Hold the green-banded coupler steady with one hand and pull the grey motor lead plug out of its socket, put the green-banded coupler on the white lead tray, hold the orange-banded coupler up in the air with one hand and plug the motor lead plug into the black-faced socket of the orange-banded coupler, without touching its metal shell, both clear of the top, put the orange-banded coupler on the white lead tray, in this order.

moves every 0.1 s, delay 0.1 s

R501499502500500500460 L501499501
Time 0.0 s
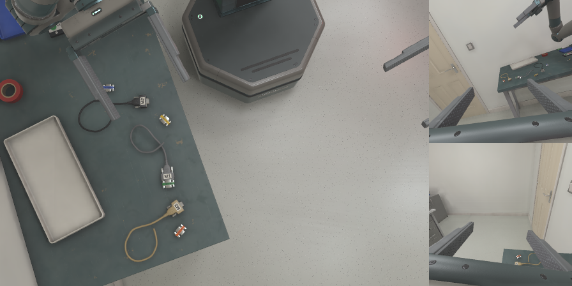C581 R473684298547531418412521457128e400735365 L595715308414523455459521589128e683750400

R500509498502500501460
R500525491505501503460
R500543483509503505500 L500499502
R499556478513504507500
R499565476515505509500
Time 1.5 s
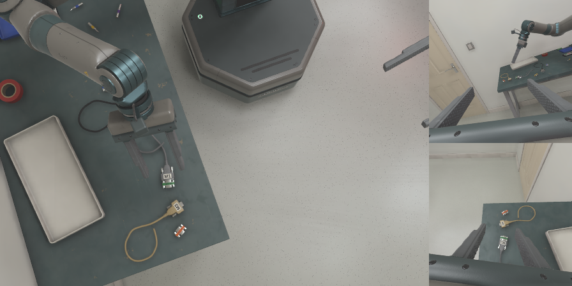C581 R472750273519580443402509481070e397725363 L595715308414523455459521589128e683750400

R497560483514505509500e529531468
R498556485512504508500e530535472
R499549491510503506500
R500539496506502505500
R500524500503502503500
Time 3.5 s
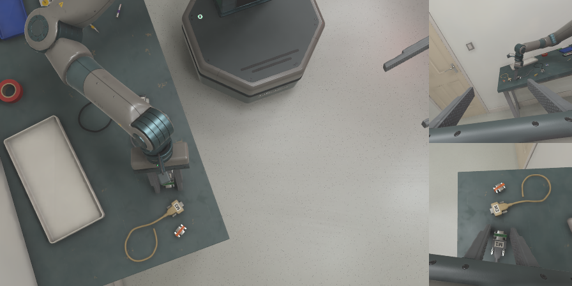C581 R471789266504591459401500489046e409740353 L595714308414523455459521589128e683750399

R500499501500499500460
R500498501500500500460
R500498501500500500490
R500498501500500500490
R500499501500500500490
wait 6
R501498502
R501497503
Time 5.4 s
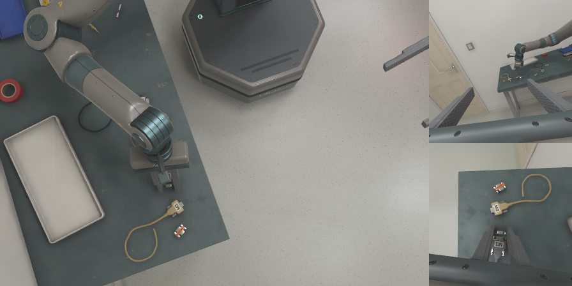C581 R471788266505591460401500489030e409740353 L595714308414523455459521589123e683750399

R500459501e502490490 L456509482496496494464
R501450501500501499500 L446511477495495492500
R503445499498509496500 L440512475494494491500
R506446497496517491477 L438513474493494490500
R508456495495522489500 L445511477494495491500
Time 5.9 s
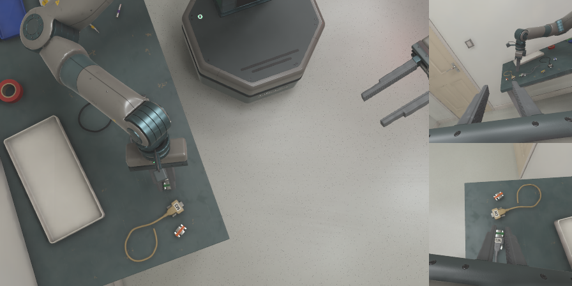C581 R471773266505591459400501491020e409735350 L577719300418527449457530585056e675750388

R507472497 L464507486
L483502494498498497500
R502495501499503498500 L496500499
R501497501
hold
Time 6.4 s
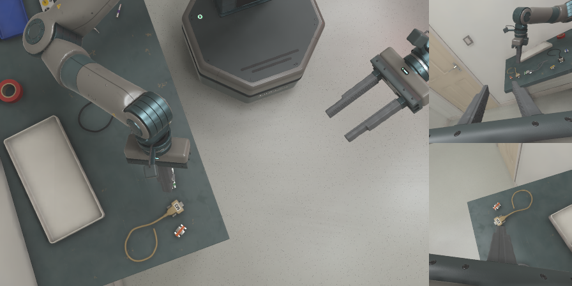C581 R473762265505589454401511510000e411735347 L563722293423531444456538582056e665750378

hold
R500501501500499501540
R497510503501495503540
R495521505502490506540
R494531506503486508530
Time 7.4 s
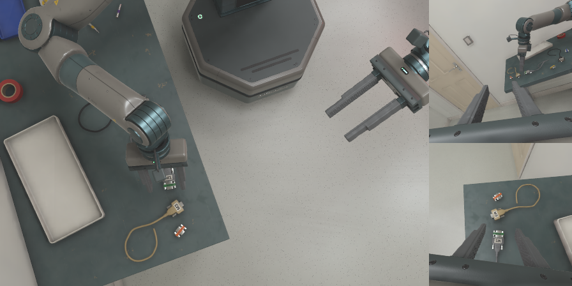C581 R471777266504591459400501491070e408735350 L563722293423531444456538582056e665751378

R500502501500499500500
hold
hold
hold
R502507500500499500476e505509500
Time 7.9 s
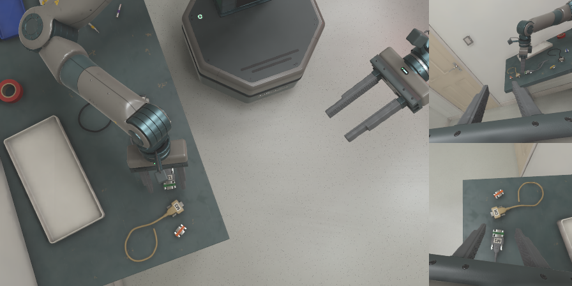C581 R471779266505591460401500489070e408736351 L563722293423531444456538582056e665751378

R504516499500497500500
R504521499
R503520499500498500500
R502515500
R501511501
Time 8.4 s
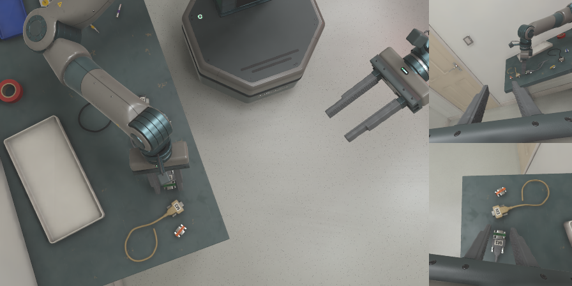C581 R472785265506591460401500486046e409739352 L563722293423531444456538582056e665750378

R501506501
hold
R500500501
R500499501500500500460
R500499501500500500460
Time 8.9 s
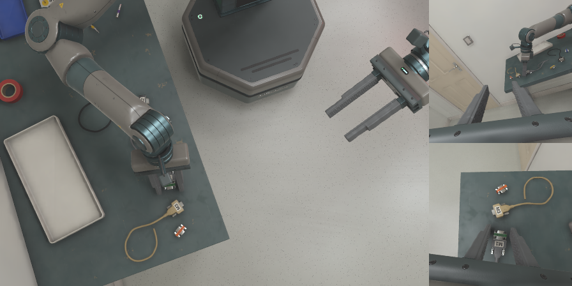C581 R472789265506591460401500486046e409740352 L563722293423531444456538582056e665750378

R500498501500500500470
hold
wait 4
R501484502 L491502497499500499500
R501469502 L482505493498499497500
R501450501499502499500 L473509489498499495500
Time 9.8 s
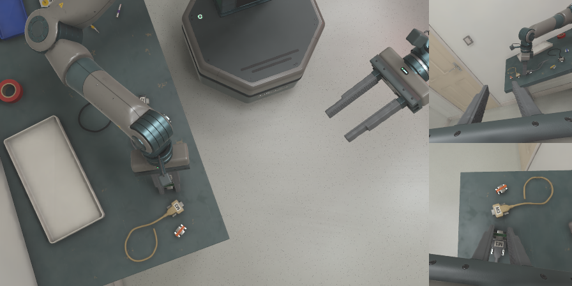C581 R472788265506592460401500486030e409740352 L562722293423531444456538582056e664751378

R501441500499506497500e502486486 L469511487498499494500
R504442498497518492500e506494486 L465512486497499493500
R508448496496530486500e513505485 L463512484497498493500
R515458492494538481500e521516483 L461512483496498492500
R521465489493541479500e529524480 L461513482496498492500
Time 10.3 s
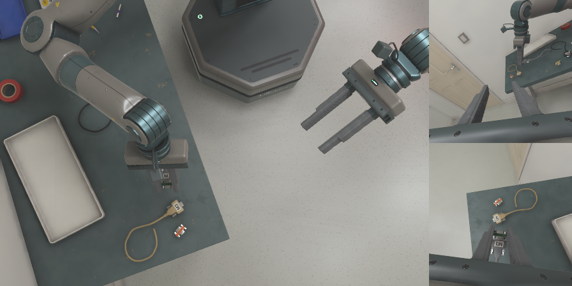C581 R473767264506590457400508502030e410735348 L549727287427536442459544580056e654751370

R527473486493542477500e536528477 L460515483497498492500e454506481
R531478484493542476500e533520476 L461514482497498492500e450509483
R533483483493541474500e535520477 L461514483497498492500e452506484
R534486483493540473500e538521479 L460514481497499492500e456499484
R535488483493538473500e536518480 L455517478496499491500e455492482
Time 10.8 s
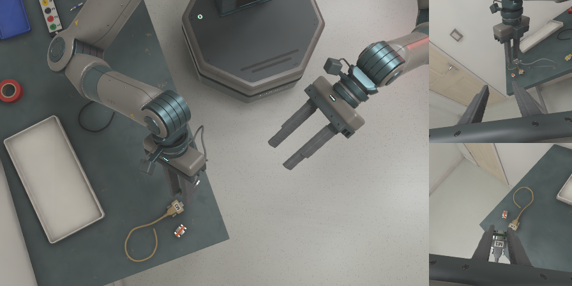C581 R483756258505583445426540554030e422744339 L533733279432541439462552577056e636752362

R534489484494534475500e536516482 L451521474496499489500e451489481
R525492488495524482500 L451523472496498490500e450488482
L455522471497498491500
L464520473
L473516478
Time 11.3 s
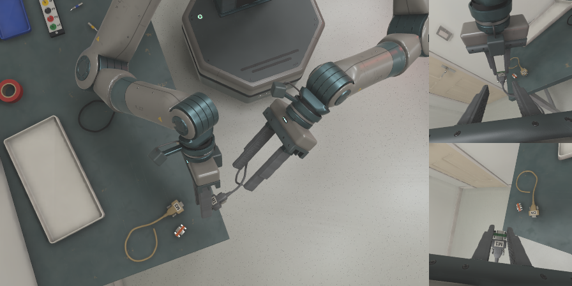C581 R495753252505578437470561573030e435750333 L513742268439547436469560574056e617748354

R501498502 L485511486
L494505493
L499501498
hold
hold
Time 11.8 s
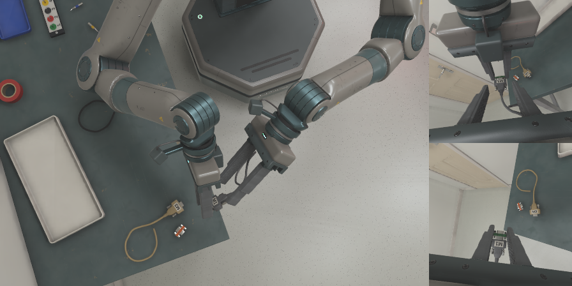C581 R495752252505577437471562573030e435750332 L506747261441548435470561573056e609747353

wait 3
L501497502
hold
hold
L501498502
hold
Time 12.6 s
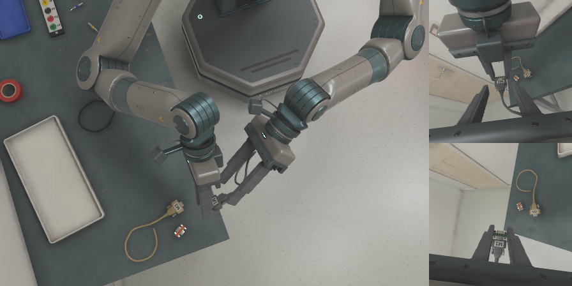C581 R495752252505577437471562573030e435750333 L506747261441548435470561573056e608747353

hold
L496504496500500500490
L491508491
L488510488
L489509489499500499500
L492506491
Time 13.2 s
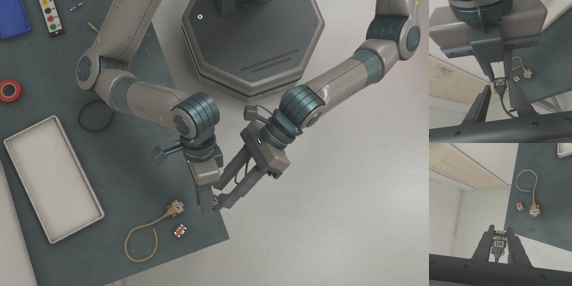C581 R495752252505577437471562573030e435750333 L504749258441548435470561573046e606747353

L494504494e492495498
Le496495498
hold
hold
L500498501500500501460
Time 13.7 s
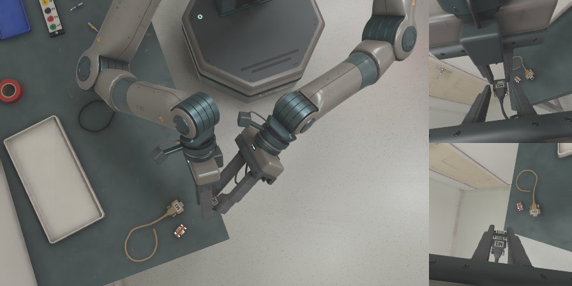C581 R495752252505577437471562573030e435750333 L501751256441548435470562573046e603745352

L500498501500500501460
L501499501500500500462
hold
hold
hold
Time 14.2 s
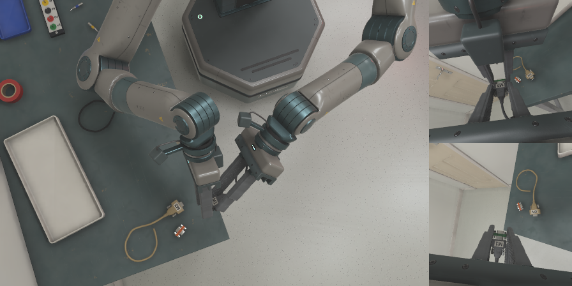C581 R495752252505577437471562573030e435750333 L501751256441548435470562573033e603745352

hold
L504498503
L507497505500499501500
L507497506498497502500
L507497505497495503500
L506498504500501499500
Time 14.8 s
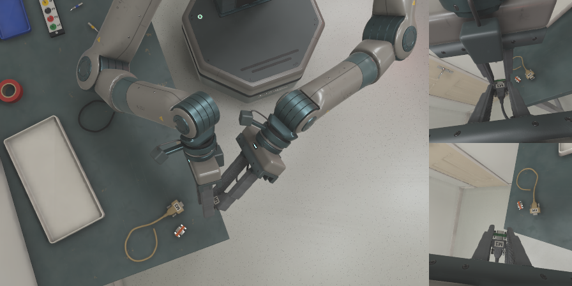C581 R496752253506577437470562573030e435750333 L502751256441546434468562571033e603747353

L506498503504506496500
L506498503502503498500
L506498504498496502500e502507504
L505498504499498500500e504501500
L506497504503504497500e508485492
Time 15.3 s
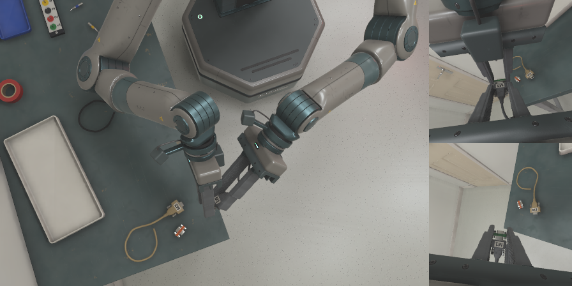C581 R496752253507578437470561573030e435750333 L503751257441546434468562571033e604747353

L506497504502501498500
L506498504498495502500
L506498505498496502500
L507497505501502498500
L510496506
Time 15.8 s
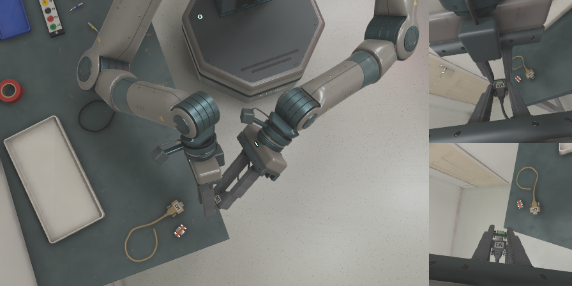C581 R496752253507578437470561573030e436751332 L503751257441546433468563571033e605747353

L512496507501501499500
L512496507
hold
hold
hold
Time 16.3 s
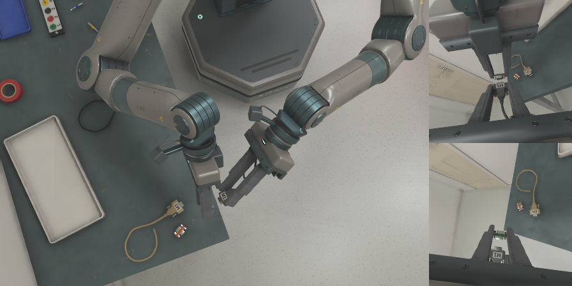C581 R495752252505577437471562573030e435750333 L506750259441548435470562573033e609747353

hold
hold
R487494506501500501500e486490504
R472490511502500503500e468476509
R453493515504499506500e455468517
R441501518507499509500
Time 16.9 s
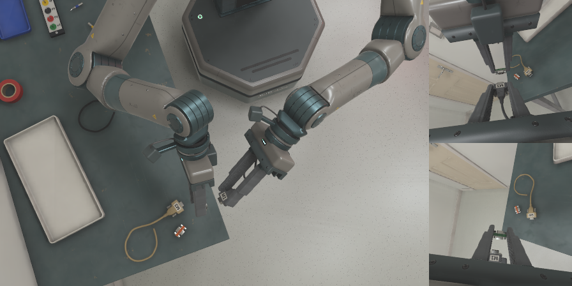C581 R490751254503578438470560574030e431748334 L506750258441548435470562573033e609747353

R434508518509498511500
R430512518510498512500
R430514518510498512500 L501499501
R430514518510498512500
R430515519510498512500e464465533
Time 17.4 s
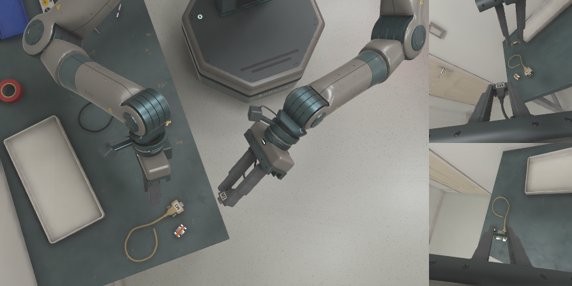C581 R462755260492585448459545579030e411734345 L506750258441548435470562573033e609747353

R430515518510498512500e467464533
R430517518511498511500e472464530
R430517518511498511500e476465528
R431518518511498511500e482476525
R431520518511498511500e487487522
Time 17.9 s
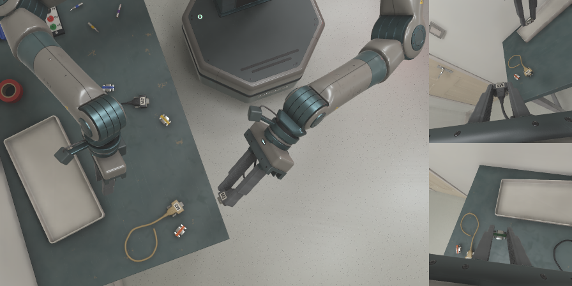C581 R433763267480590460451526583030e397719359 L506750259441548435470562573033e609747353

R432524518512498511500e492497517
R435528518512498511500
R443532516510498510500
R454535514508498508500
R470536510506499505500
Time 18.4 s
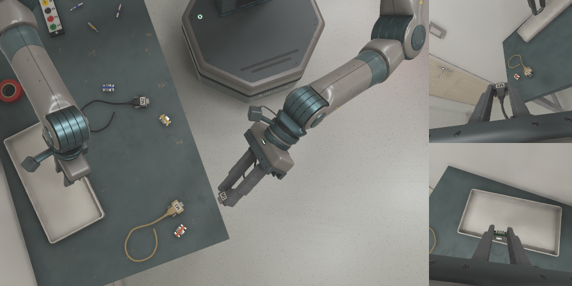C581 R407774273469591474446505584030e393717368 L506750258441548435470562573033e609747353

R484533506
R494528504501500502500
R499520502
R501512502
R501506502500500500516
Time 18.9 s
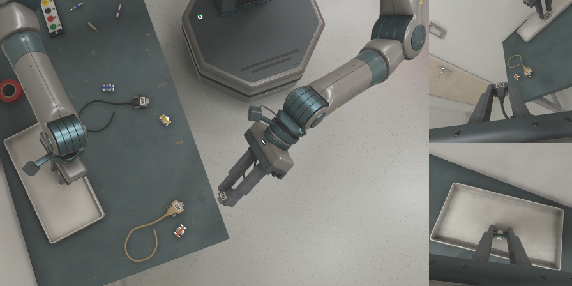C581 R401787274465591477445500583030e393720369 L506750258441548435470562573033e609747353

hold
hold
hold
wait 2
R501482501499501499500
R504468500498503497500
